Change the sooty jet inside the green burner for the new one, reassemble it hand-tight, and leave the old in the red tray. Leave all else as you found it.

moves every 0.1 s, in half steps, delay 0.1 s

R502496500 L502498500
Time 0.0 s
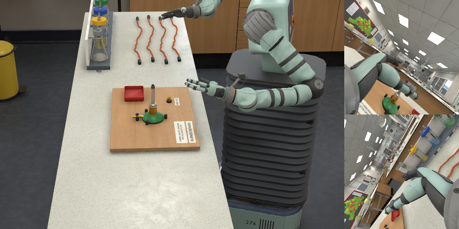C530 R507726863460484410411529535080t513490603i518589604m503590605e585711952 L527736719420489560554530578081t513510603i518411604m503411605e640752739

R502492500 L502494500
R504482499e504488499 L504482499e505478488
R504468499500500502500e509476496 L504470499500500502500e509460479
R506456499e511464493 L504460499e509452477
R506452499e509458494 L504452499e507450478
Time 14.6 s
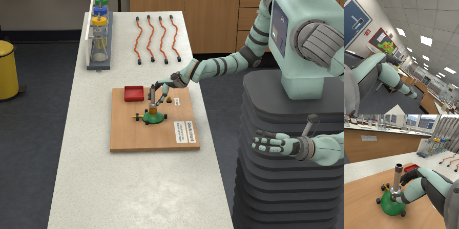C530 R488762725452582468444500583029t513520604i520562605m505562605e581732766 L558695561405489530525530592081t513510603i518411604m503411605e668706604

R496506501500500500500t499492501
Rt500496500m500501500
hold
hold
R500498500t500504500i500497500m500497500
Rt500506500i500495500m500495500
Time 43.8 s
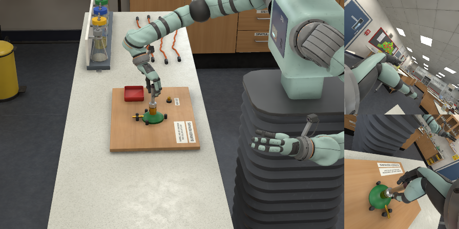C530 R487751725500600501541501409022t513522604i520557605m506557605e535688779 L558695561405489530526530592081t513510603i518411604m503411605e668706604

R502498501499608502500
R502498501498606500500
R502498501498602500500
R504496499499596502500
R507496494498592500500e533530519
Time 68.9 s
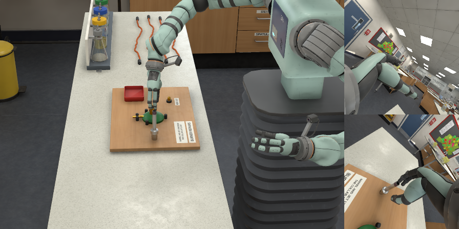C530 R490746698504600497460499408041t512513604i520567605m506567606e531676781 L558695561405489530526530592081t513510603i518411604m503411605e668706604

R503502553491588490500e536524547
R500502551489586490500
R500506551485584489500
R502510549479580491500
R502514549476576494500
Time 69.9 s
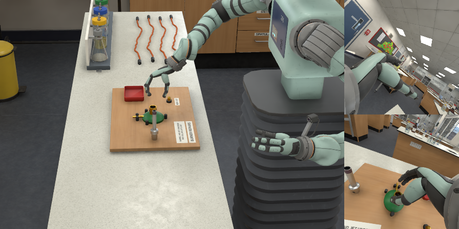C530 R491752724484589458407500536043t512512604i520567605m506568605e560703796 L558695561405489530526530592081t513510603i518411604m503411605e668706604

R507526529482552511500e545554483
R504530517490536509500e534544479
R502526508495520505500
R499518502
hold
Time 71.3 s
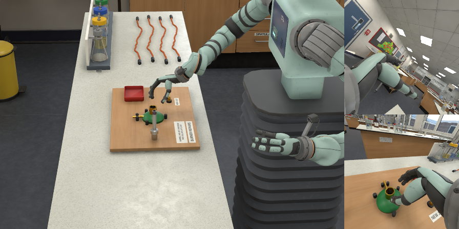C530 R492760729462582457426500567043t512512604i520567605m506568605e568713792 L558695561405489530525530592081t513510603i518411604m503411605e668706604

hold
R500502498t500503500i500499500m500499499
R497508495t501507500i499497500m500496499
R492514492t500502500i500499500m500499500
R489522488t500499500i500499500m500499500
R488526486
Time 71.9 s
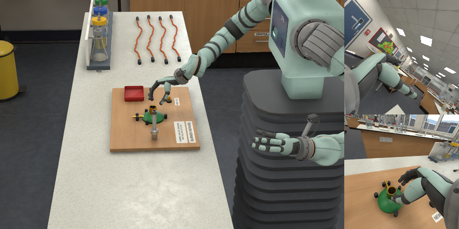C530 R491762728462582458426500567037t513516604i520566605m506565605e567714790 L558695561405489530525530592081t513510603i518411604m503411605e668706604

R488524486
R491516490
R493508496
hold
R500500500
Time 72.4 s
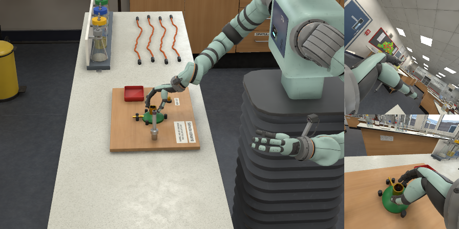C530 R488768725462582458426500567040t513513604i520566605m506565605e566716786 L558695561405489530525530592081t513510603i518411604m503411605e668706604

Rt500503500i500497500m500498500
Rt500505500i500495500m500496500
Rm500496500
Rt500504500i500495500m500496500
Rt500504500i500496500m500496500
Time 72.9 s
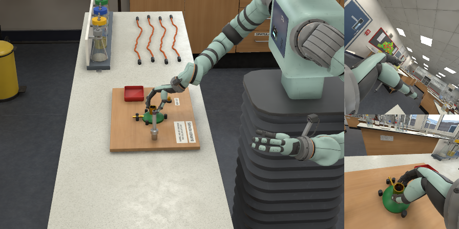C530 R488768725462582458426500567031t513517604i520561605m506562605e566717786 L558695561405489530525530592081t513510603i518411604m503411605e668706604

Ri500496500m500496500
Rt500504500i500496500m500496500
Rt500504500i500496500m500496500
Rt500501500i500501500m500501500
Rt500504499i499499500m500499500
Rt500509498i499497499m500497499
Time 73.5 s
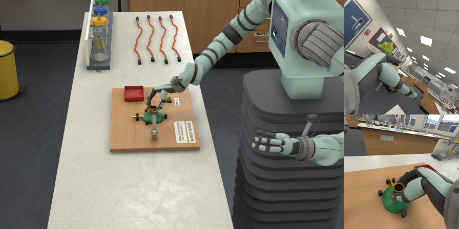C530 R488768725462582458426500567025t513520605i520558605m506558605e566716786 L558695561405489530525530592081t513510603i518411604m503411605e668706604

Rt501510497i499495498m499495498
hold
Rt501510498i500494499m500494498
hold
hold
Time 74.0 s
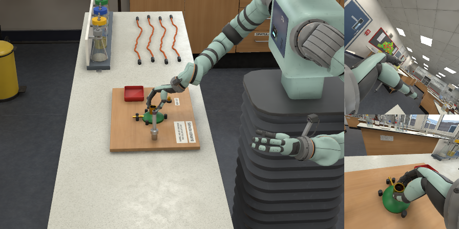C530 R488768725462582458426500567022t513522604i520556605m506557605e566717786 L558695561405489530525530592081t513510603i518411604m503411605e668706604

hold
R500492500
R500484500e493492506
R500470500
R503458497500502500500
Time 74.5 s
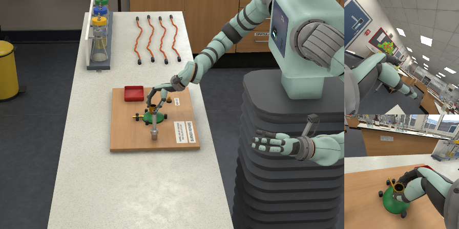C530 R488766725462582458426500567022t513521604i520556605m506557605e565716786 L558695561405489530525530592081t513510603i518411604m503411605e668706604

R515458486500508500500
R528466472500514500500e521534470
R541482457500520500500e546562437
R551500448500524500500e566576409
R551522448500520500500e572566408
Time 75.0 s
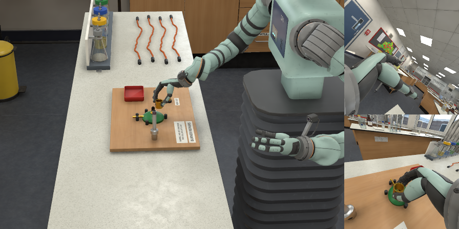C530 R495758718457582462434500575022t513521604i520556605m506557605e570723780 L558695561405489530525530592081t513510603i518411604m503411605e668706604

R547540455500514500500e558544428
R535550467e547526449
R525554475e534514469
R513544486e515506486
R503530497e512506489
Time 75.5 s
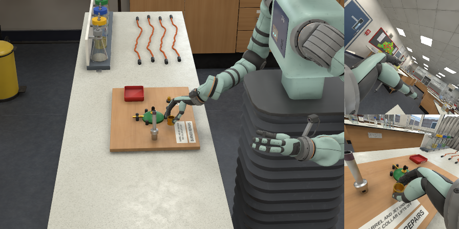C530 R505771707454582466441500581022t513521604i520556605m506557605e585734762 L558695561405489530525530592081t513510603i518411604m503411605e668706604

R500516502e514506490
R500506502t501508498i499496499m499496499e511504493
Rt500503500i500499500m500499500e505500495
Rt500499500i500501500m500501500
Rt500499500i500501500
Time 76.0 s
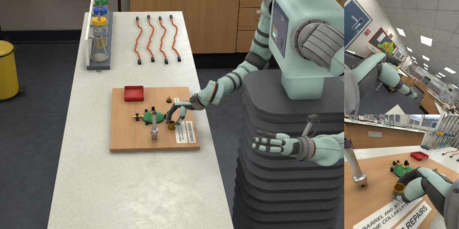C530 R506774707454582466441500581025t513520605i521557605m506558605e588735759 L558695561405489530525530592081t513510603i518411604m503411605e668706604

Rt500498500i500502500m500502500
Rt500498500i500503500m500503500
Rt500494500i500506500m500506500
Rt500494500i500507500m500506500
hold
hold
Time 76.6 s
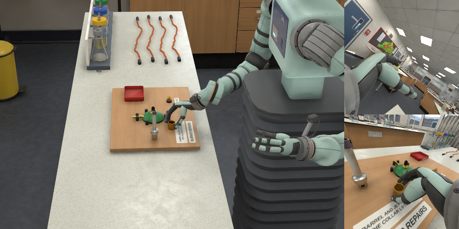C530 R506774707454582466441500581038t512514605i520564605m506565605e588735760 L558695561405489530525530592081t513510603i518411604m503411605e668706604

hold
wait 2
R500490502
R503478503
R503466503
R503458505
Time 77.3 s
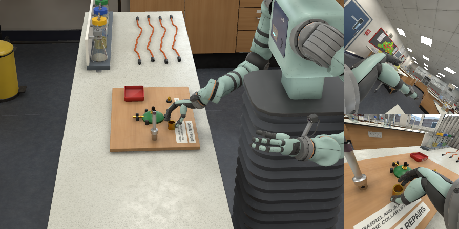C530 R506771708454582466441500581039t512513605i521565605m506565605e589735760 L558695561405489530525530592081t513510603i518411604m503411605e668706604

R505464505
R503474503
hold
R499496502
hold
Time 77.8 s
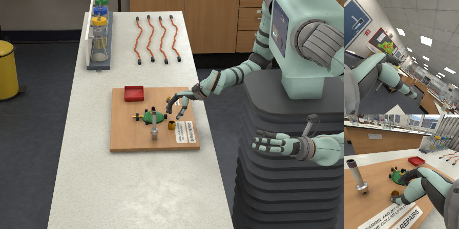C530 R507764708454582466441500581039t512513605i521565605m506565605e591735759 L558695561405489530525530592081t513510603i518411604m503411605e668706604

hold
hold
R500496500e495504503 L499502502
Re494514501 L499510502e502504493
R499496502e500524498 L498518500e505508488
Re501532494 L498524500e504516491
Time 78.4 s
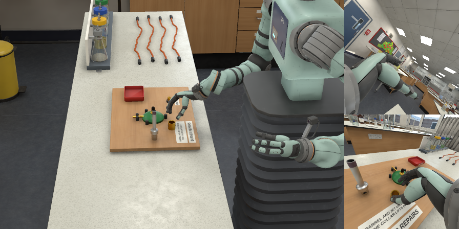C530 R507764708454582466441500581039t512513605i521565605m506565605e590738759 L558698561405489530525530592081t513510603i518411604m503411605e668707603

Re500538492 L499528502e502520493
Re500542490 L499532502e502522493
Re499542488 L499532502e502522493
R498498500e497538488 L499530502e502520493
Re497534488 L499526502e502516493
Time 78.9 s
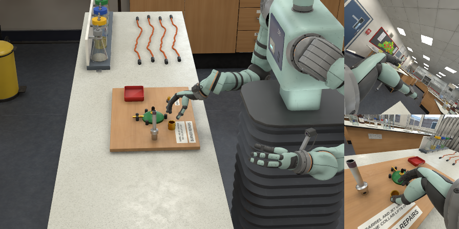C530 R507764708454582466441501581039t512513605i521565605m506565605e590749757 L558708561405489530525530592081t513510603i518411604m503411605e669713601

Re498528490 L499520502e502510493
R499500502 L500512502e502504493
Le502496493
hold
hold
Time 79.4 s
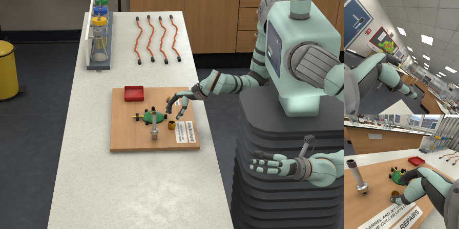C530 R507764708454582466441500581039t512513605i521565605m506565605e589753755 L558711561405489530525530592081t513510603i518411604m503411605e669713599

hold
R497498503501502498500
R491494506505504495500
R484490510509508487500
R479488515512512483500
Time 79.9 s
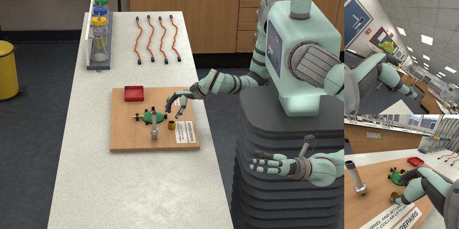C530 R505763710457585471444500583040t512513605i521565605m506565605e588753750 L558711561405489530525530592081t513510603i518411604m503411605e669713599

R476486518512512481500
R472488519514512480500t500505500i499497500m500497500
R470492522513510478500t500507500i499495500m500495500e455490462
R467494525513508478500i500495500e447488476
R464496528513508478500t500505500i500495500m500495500e446484480
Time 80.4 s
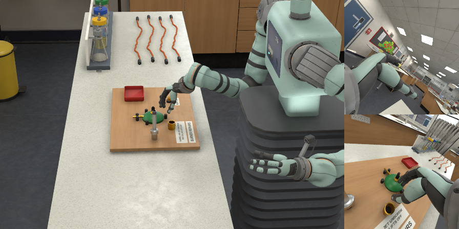C530 R498761715473595485452500588030t513519605i520561605m506561605e577751738 L558711561405489530525530592081t513510603i518411604m503411605e669714599

R464496528513508476500t500504500i500495500m500495500e444482483
R465496527513506476500t500502500i500499500m500499500e445478485
R467496527513506476500t500506498i500497499m500498499e447478486
R471498524509506479500t500501500i500499500m500499500e453478493
R476500518508504484500t500504499i500497500m500497500e461482499
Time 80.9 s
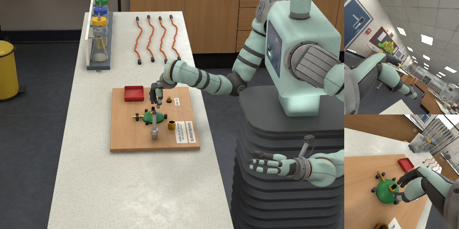C530 R490761722494600497458500591021t513524604i520557605m506558605e565747735 L558711561405489530525530592081t513510603i518411604m503411605e669713599

R486502512t501507498i500496499m500496499e477490506
R494506508501502498500t500498500i500499500m500499500e490496509
R499506504i500501500
R500502502500500500500
hold
